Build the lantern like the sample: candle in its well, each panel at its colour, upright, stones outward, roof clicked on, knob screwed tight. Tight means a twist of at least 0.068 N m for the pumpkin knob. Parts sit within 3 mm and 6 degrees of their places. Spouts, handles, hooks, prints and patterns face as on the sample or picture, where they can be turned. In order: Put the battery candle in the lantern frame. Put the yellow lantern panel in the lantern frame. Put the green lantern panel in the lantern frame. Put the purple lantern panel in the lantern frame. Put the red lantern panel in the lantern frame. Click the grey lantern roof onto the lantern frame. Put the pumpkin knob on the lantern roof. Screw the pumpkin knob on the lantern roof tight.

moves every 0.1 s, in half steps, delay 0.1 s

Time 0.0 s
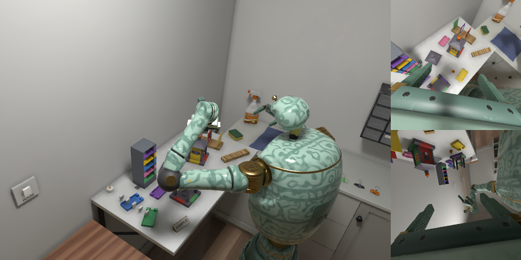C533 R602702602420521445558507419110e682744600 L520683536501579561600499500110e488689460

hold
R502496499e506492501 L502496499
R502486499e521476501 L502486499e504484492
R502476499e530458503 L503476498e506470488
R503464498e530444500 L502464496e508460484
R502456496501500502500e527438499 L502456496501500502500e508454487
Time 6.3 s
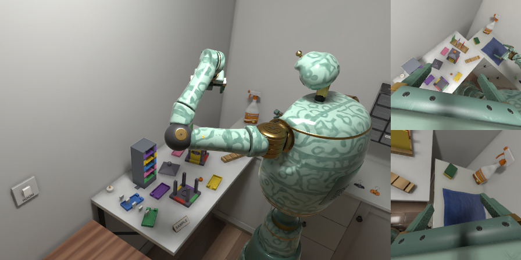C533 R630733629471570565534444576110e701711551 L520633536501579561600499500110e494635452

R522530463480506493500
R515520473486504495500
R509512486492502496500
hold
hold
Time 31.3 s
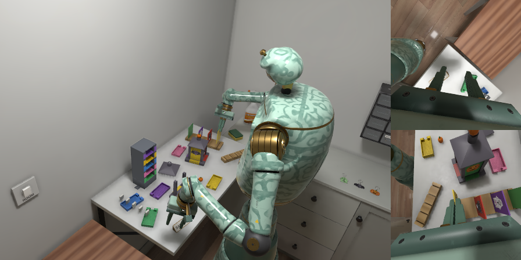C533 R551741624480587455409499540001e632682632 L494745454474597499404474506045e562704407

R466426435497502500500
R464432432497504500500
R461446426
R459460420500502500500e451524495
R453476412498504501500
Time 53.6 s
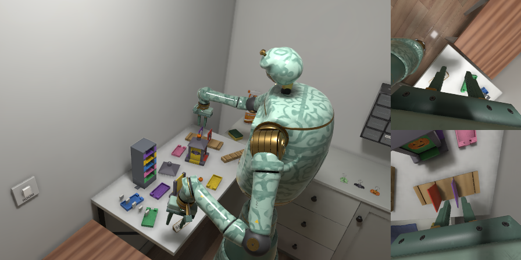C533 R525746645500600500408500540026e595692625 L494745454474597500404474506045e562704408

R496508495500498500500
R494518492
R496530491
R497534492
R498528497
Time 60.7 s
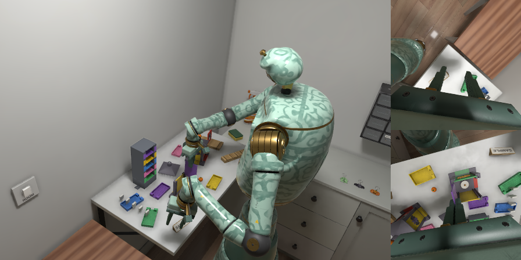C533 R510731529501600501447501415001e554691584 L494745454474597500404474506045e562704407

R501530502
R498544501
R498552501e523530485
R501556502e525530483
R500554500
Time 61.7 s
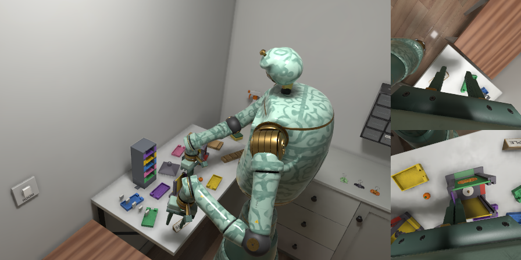C533 R510751529501600501447501415001e561700579 L494745454474597500404474506045e562704407

R500502500500500500525
hold
hold
hold
hold
hold
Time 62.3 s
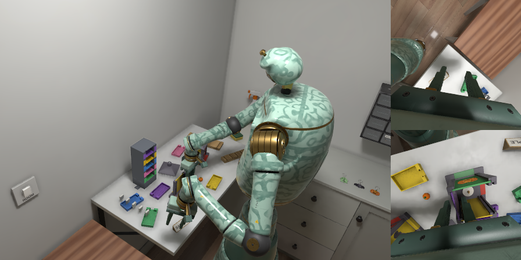C533 R510752529501600501447501415026e561700579 L494745454474597500404474506045e562704408

R501486502
R501472502
R504462512498504501500
R508456524498508501500
R514456545498516501500
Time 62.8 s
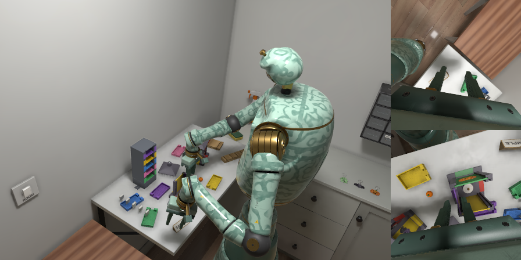C533 R510745531500600500445500416026e560699581 L494745454474597500404474506045e562704408

R518458567496526501500
R523464586493534500500e533496580
R527470595493536500500e544494584
R529472601493538500500e549488588
R529470601493538500500e553484586
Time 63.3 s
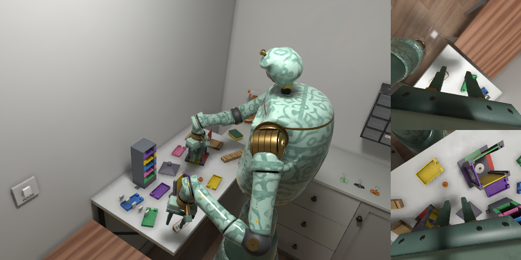C533 R515736549498600496427495431026e567697600 L494745454474597500404474506045e562704407

R529470604492540499500e557480582
R529472604492540499500e561474577
R529472601492538499500e563470570
R530472603492538496500e566470563
R529478604492538496500
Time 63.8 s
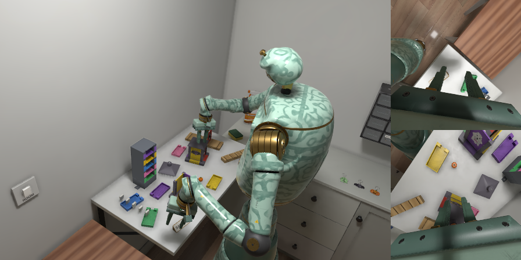C533 R523728579494599489407491466026e583691621 L494745454474597500404474506045e562704407

R528484602490538497500
R528496602490538497500
R528508602492538496500
R528524599492536496500e563488517
R525536596490536497500e559496508
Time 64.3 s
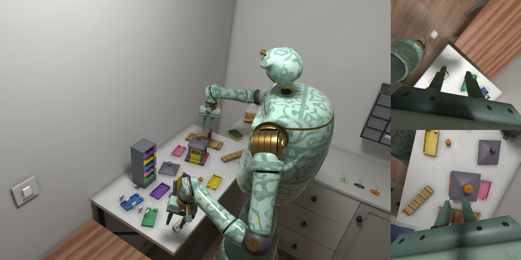C533 R531727606493598483400493502026e602684633 L494745454474597500404474506045e562704407

R526544593492536496500e548498504
R525548592492534496500
R524550585492530496500
R521546574495526496500
R516538553496520498500
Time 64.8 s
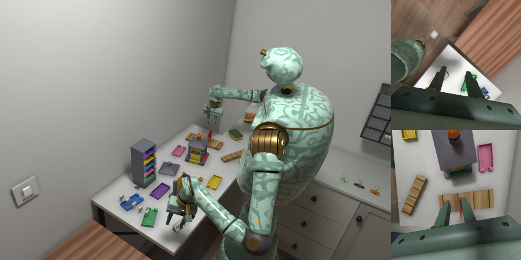C533 R538739630490597477405498532026e614683635 L494745454474597500404474506045e562704408

R508530534498514497500
R504520515499506498500
R501510504
R502504499
R502502499
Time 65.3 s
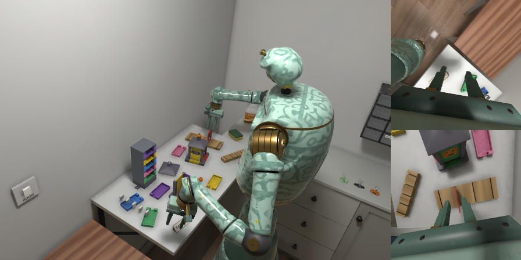C533 R539745637489596476408500540026e615684634 L494745454474597500404474506045e562704408

hold
hold
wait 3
R499508498
R498520497
R498530497
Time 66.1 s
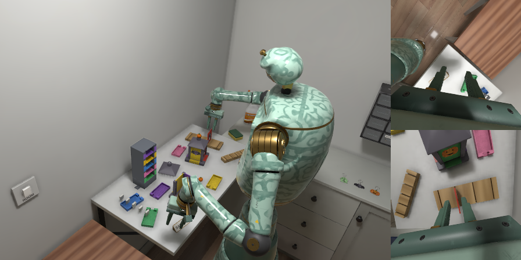C533 R539747636489597476408500540026e615685633 L494745454474597500404474506045e562704408

R499534498502500499500
R502528499
R500518500
R500508500
R500502500
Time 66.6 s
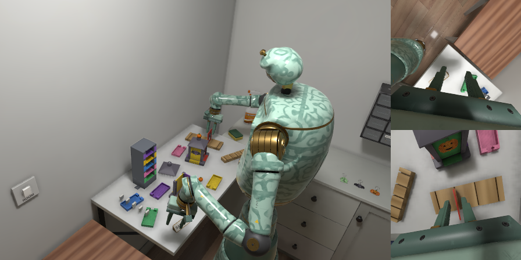C533 R539753636490597476408500540026e613688631 L494745454474597500404474506045e562704408

hold
R500500500500500500474
hold
hold
hold
hold
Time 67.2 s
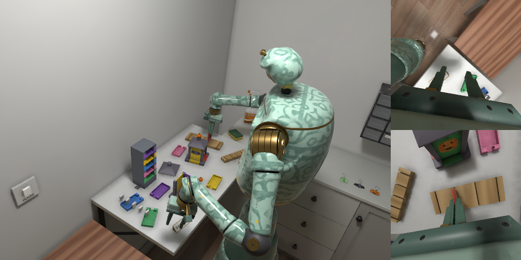C533 R539754636490597476408500540001e613688631 L494745454474597500404474506045e562704408

hold
R500490500
R500478500
R499466496500502500500
R496456488500504500500
R493444478502508499500
R491432464502514499500
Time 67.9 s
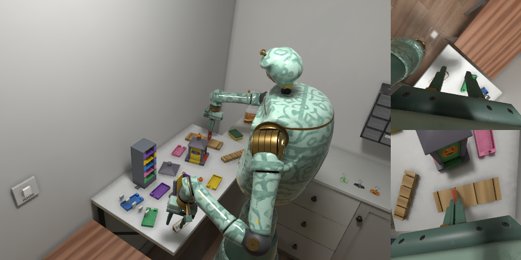C533 R539747635490597477409500541001e614685633 L494745454474597499404474506045e562704408

R486422452500518497500e501476514
R485414444500520497500e491476514
R482412441500522497500
R482412441500524497500
R483416438500524497500
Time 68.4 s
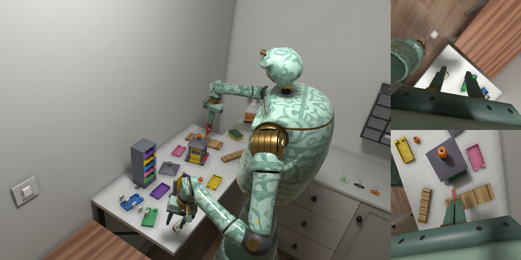C533 R535726623488597481417501556001e613678637 L494745454474597499404474506045e562704408

R482422436500524497500
R478434429502528496500
R477452420501530494500
R472476411500534497500
R470494405500538497500e425512477
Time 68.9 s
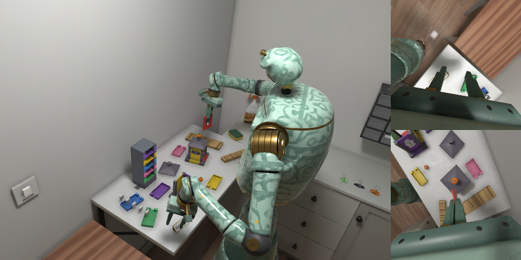C533 R529708605487598487434501575001e601672639 L494745454474597499404474506045e562704408

R471508402502540499500e420518468
R469514400502540499500e418516462
R469518400500540500500e416514453
R469520400500540500500e417510447
R471522402501540502500e418508442
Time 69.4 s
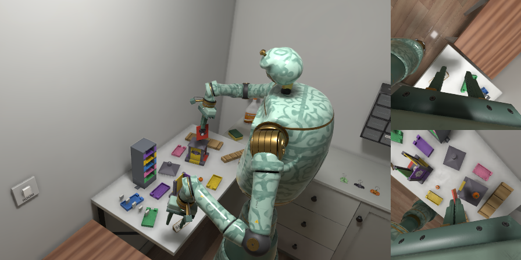C533 R521710578484599494464500593001e579675630 L494745454474597499404474506045e562704408

R471520402501540502500e420506435
R472520401500540503500e425506424
R471520399500540503500e429504420
R471520402501540504500e436502416
R469522400501540504500
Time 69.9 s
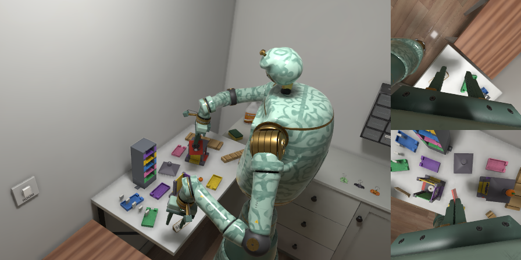C533 R513715554482598502497498600001e557676612 L494745454474597499404474506045e562704408

R471522402499540506500
R471522402498540507500
R473520405498538507500e468504399
R474520409499536506500e478506399
R479520426499528506500
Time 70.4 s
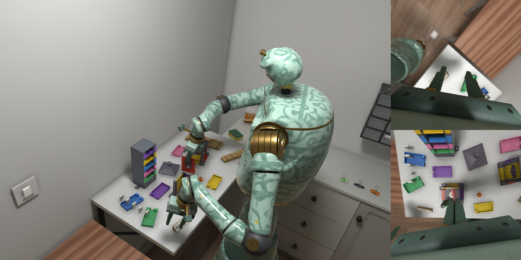C533 R504721525480597511537497593001e544675585 L494745454474597499404474506045e562704408

R485518444499522506500
R491514469498514504500
R495510486
hold
hold
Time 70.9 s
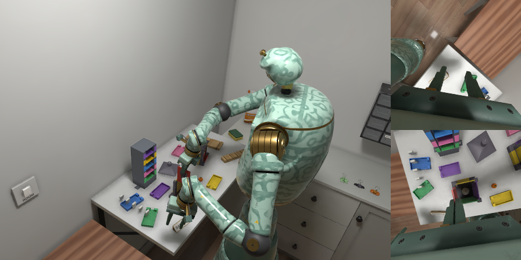C533 R501726512478596515552499585001e542676570 L494745454474597500404474506045e562704408

R502500499
hold
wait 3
R500500503
R498502504
R496502505
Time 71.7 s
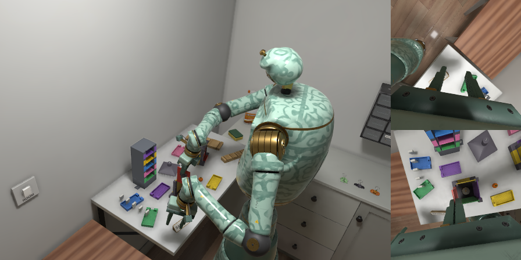C533 R500726512478597514552499585001e542676570 L494745454474597500404474506045e562704408

R495504506
R493504508
R495506506
R496506505
R500508503
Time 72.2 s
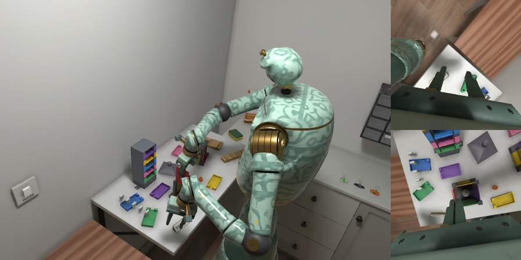C533 R499727514478597514552499585001e543677571 L494745454474597500404474506045e562704408

R501510502
R501510502
R500510500
R500508500
R500504500
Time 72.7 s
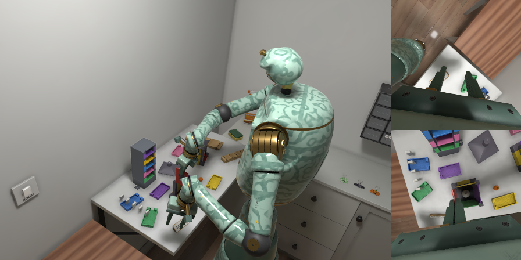C533 R499730514478597514552499585001e543678571 L494745454474597500404474506045e562704408

hold
hold
R500512500
R500528500
R501544502
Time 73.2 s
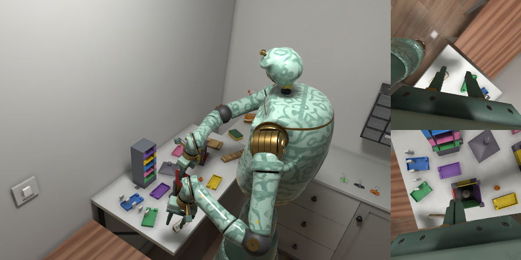C533 R499732514478597514552499585001e544679571 L494745454474597500404474506045e562704408

R501552502
R500556500
R500556500
R500546500
R501534502
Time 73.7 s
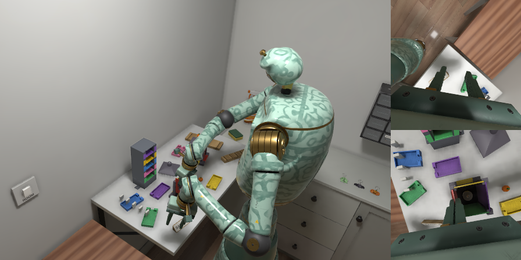C533 R499747514479597515552499585001e547685568 L494745454474597500404474506045e562704408

R501522502
R500512500
hold
R500502500500500500525
hold
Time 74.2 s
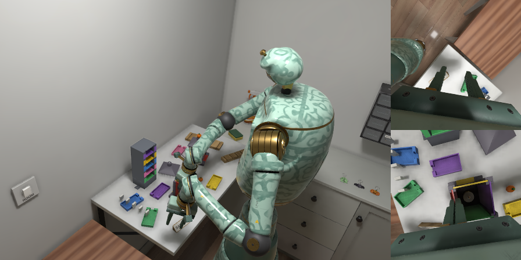C533 R499751514478597514552499585004e548687567 L494745454474597500404474506045e562704408

hold
hold
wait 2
R500486500
R500472503
R497464510
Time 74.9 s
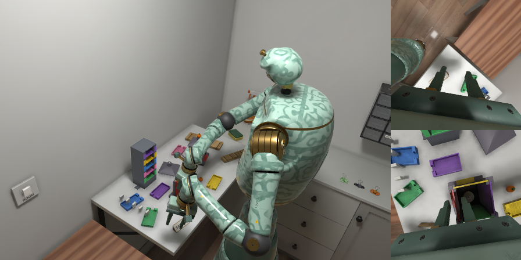C533 R499750514478597514552499585026e548687567 L494745454474597500404474506045e562704408

R496462521502500503518
R489468541503500508500
R480478563506500511500
R473492586507500512500
R469504599509500516500
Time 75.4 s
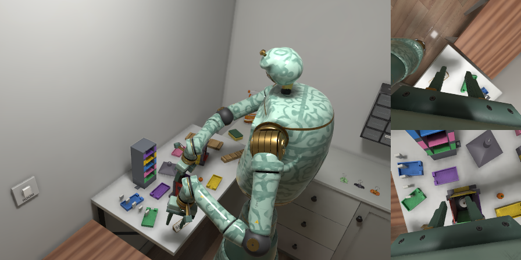C533 R496742523473595516552500585044e547684576 L494745454474597500404474506045e562704408

R466512604511500517500
R468520603511498517500
R468524603509498516500e520496560
R469528601509498516500e521496554
R470528593509500516500e520498545
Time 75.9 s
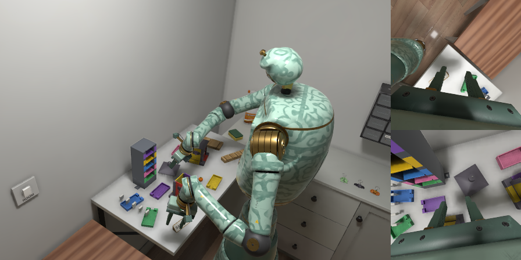C533 R487746550460589524551500586044e552684594 L494745454474597500404474506045e562704408

R476530581508500514500
R482524556506500511500
R491522537504500505500
R496514518
R499508506501500502500
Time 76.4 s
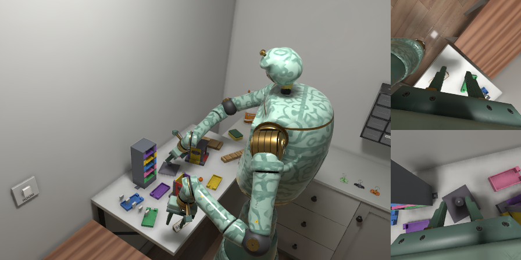C533 R482753568451582529551500586044e556685602 L494745454474597500404474506045e562704407

R500504500
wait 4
R500500500
hold
hold
R500508500
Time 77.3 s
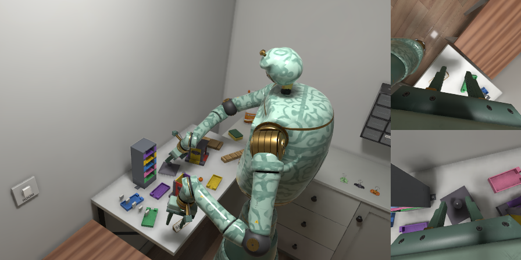C533 R481754569451582529551500586044e557685601 L494745454474597500404474506045e562704408

R500520503500498500500
R498530504
R498532501
R500526500
R501516502
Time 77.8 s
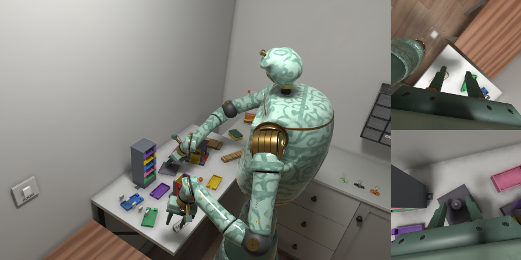C533 R481761570451582529550500586044e557687599 L494745454474597500404474506045e562704408

R503508500
R502504499
hold
R500500500
R500498500500500500460
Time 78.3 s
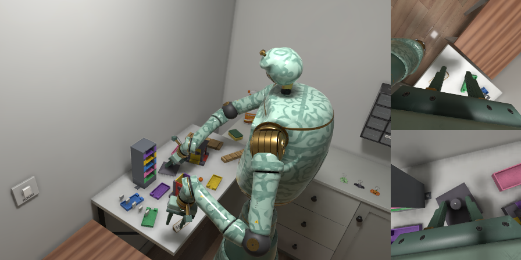C533 R481763570450582529550500586044e557688598 L494745454474597500404474506045e562704408

R501498502500500500460
R500498500500500500460
R500500500500500500490
R500500500500500500490
R500500500500500500490
R500500500500500500490
hold
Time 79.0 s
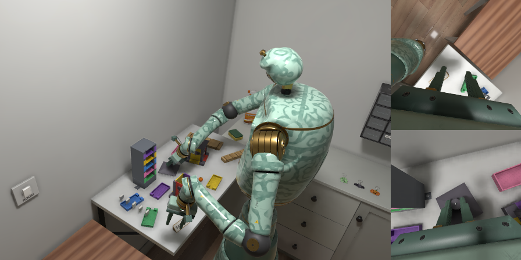C533 R481763570450582529550500586020e557688598 L494745454474597500404474506045e562704408

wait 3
R502490499
R503476498499498498500e497486512
R505460494499494498500e496478521
R508446484499488496500e497474525
R514432469500480493500e495470529
R519422458498470491500e493464530
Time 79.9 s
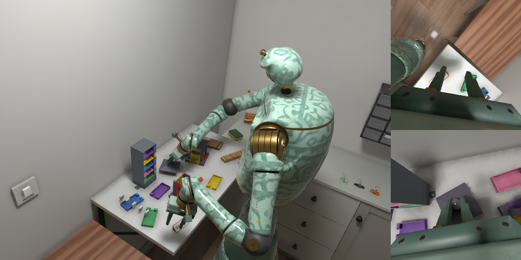C533 R482755568450583526546500589020e557685602 L494745454474597500404474506045e562704408

R526420448500462490500e492460529
R530424440500454490500
R533434427498446491500
R537448417497438492500
R543466407495430496500
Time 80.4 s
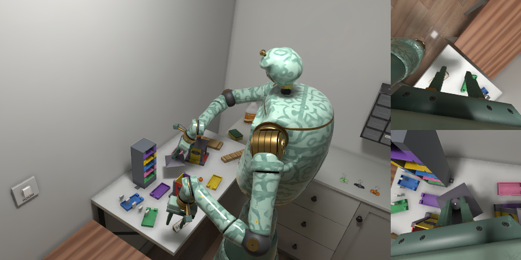C533 R489735553451587507510498599020e555675609 L494745454474597500404474506045e562704407

R546480402494426502500
R546494405494428509500
R542502410494432512500e500506493
R532508430496448511500
R522510453497464510500
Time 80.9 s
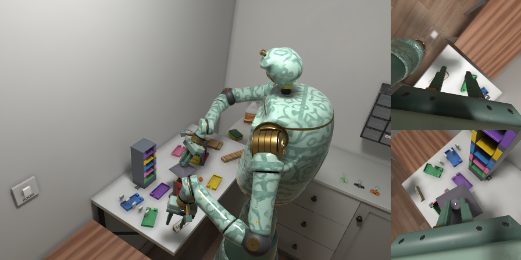C533 R500731529455585472448501586020e554674609 L494745454474597500404474506045e562704408

R514510472496480505500
R506506488497492502500
hold
R501502502
hold
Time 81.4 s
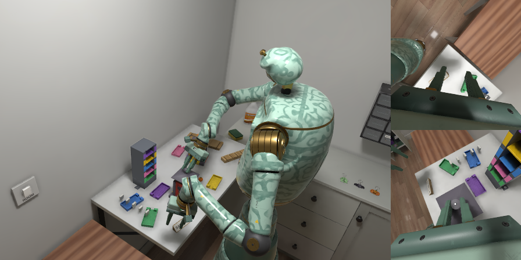C533 R503733522457582463434500575020e555676608 L494745454474597500404474506045e562704408

R500500500
hold
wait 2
R500504497
R504508495
R505512494498500501500
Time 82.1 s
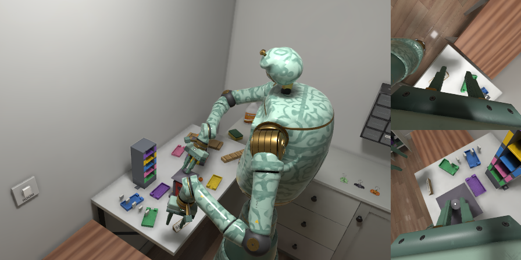C533 R503734522457582463434500575020e555676608 L494745454474597500404474506045e562704408

R504514495497500500500
R502514496
R502512499
R500512500
R502516499
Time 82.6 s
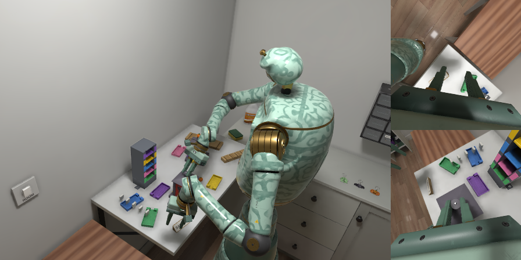C533 R504737520457582461434501575020e556679607 L494745454474597500404474506045e562704408

R500522500
R500526500
R500530500
R500532500
R499532498
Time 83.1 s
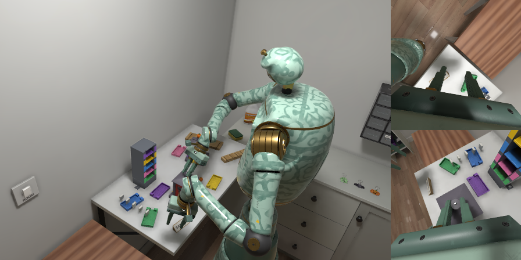C533 R504738521456581461434501575020e557680607 L495745454474597500404474506045e562704408

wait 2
R499526498
R499520498
R499514498
R500508497
R500504497
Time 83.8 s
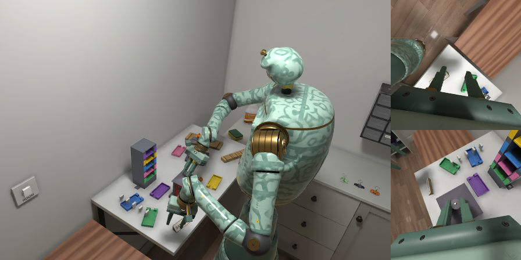C533 R504738521456581461434501575020e557680607 L494745454474597499404474506045e562704408

R500502497
R500500497
R502500499500500500516
hold
R500500500
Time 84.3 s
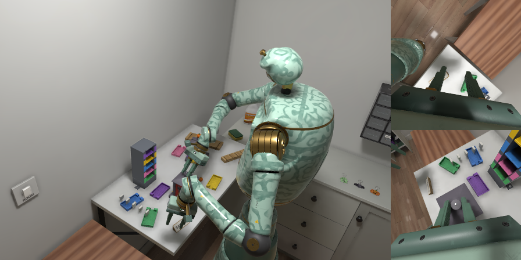C533 R504738520457582462434501575036e556680607 L494745454474597500404474506045e562704408

hold
R500498500
R500488500
R501476502
R505470506501506494500
R511466514500512487500
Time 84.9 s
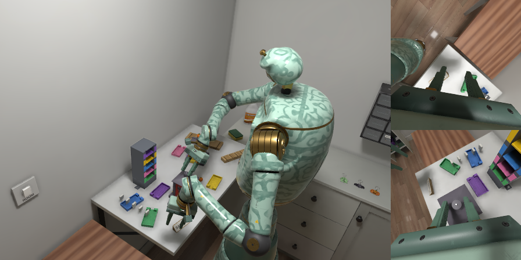C533 R504734521457582462435501576036e556678607 L494745454474597500404474506045e562704408

R519476528499526476500
R529490541499540466500e498474517
R540514555500552457500e499480516
R545536566504564452500e504486515
R546556568509566456500
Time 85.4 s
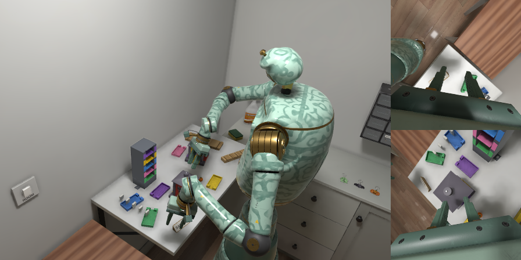C533 R510731530469591472461514591036e555672611 L494745454474597500404474506045e562704408

R544568564513564460500
R540578555512558466500
R535582549511552472500
R529576541511540479500
R521568531511532484500
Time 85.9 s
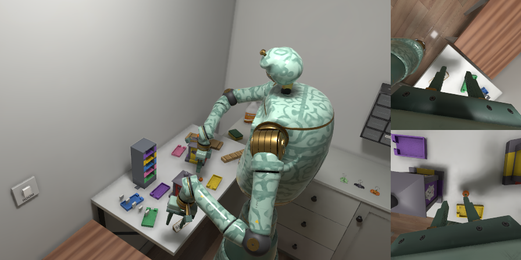C533 R522752547494600494524507597036e557676612 L494745454474597500404474506045e562704408

R514552522508522491500
R508536514506514495500
R505522506
R501510502
hold
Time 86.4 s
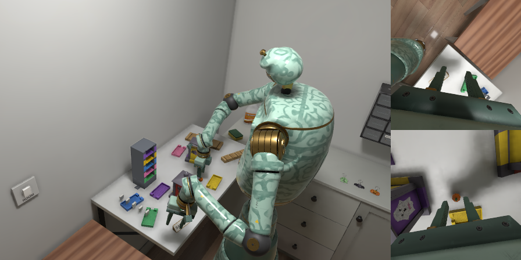C533 R525763551500600500539500592036e559681609 L494745454474597500404474506045e562704408

R502502499
hold
R500500500
hold
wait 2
R503510500
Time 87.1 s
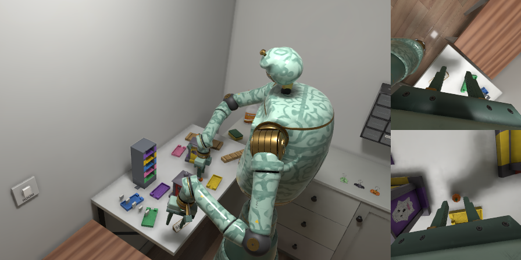C533 R525763551500600500538500592036e559682609 L494745454474597500404474506045e562704408

R503522500
R503532500
R501534502
R500528500
R500518500
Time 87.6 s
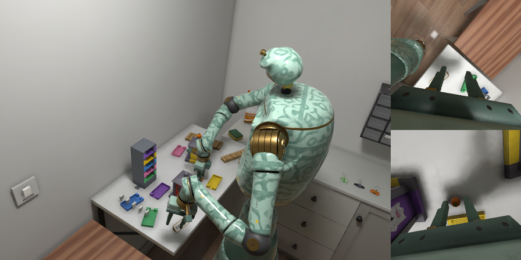C533 R525770551500600500538500592036e560685607 L494745454474597500404474506045e562704408

R500510500
hold
hold
R500500500500500500482
hold
